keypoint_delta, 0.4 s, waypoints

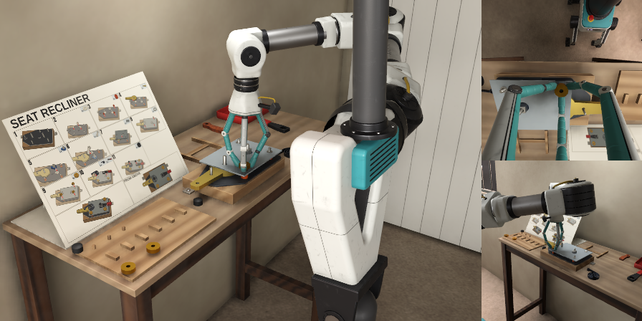R 16 638 1274, -1 100 0, -89 -1 -45, 22, tips 0 -18 199, 15 9 198, -15 9 198. Base. Camera 708, 0 44 90, 100 -1 0

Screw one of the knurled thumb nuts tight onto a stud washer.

R500499500486501500516501500t500499500i501500500m499500500 B500500500
